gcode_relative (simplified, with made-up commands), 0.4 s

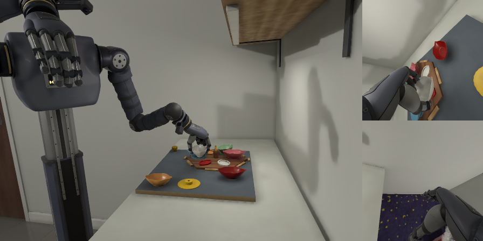R 579 -97 1257, 0 -1 -100, 100 -1 0, 96, tips 15 -12 123, 21 106 124, 4 106 125, -13 107 122, -28 104 102. L 363 451 927, -28 20 -94, -60 -80 1, 30, tips 15 -16 124, 16 -78 125, 6 -44 63, -10 -41 57, -22 -42 51. Base. Camera 1072 -217 1250, -76 62 -19, 64 77 -6

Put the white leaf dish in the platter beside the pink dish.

T2 G91 G1 X40.4 Y82.1 Z-5.4 A-0.1 B-0.1 C10.4 S15.9
